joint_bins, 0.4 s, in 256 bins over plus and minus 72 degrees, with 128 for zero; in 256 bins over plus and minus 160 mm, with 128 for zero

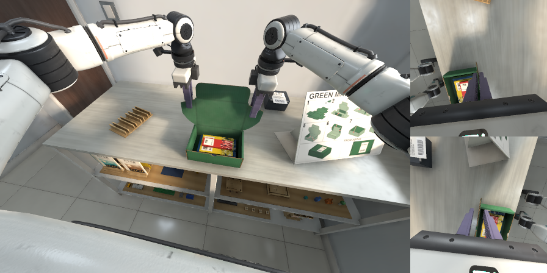R joints 89 11 -76 56 78 -97 -47, 607 -88 972, 10 0 -100, -100 -1 -10, 30. L joints 100 24 -97 65 96 -87 -49, 604 170 972, 10 0 -100, 100 1 10, 7. Torso joints 348. Base. Head 11 49. Camera 146 15 1314, 64 13 -75, 19 -98 0

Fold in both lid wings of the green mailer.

128 128 128 128 128 128 128 0 128 128 128 128 128 128 128 0 128 128 128 128 128 128
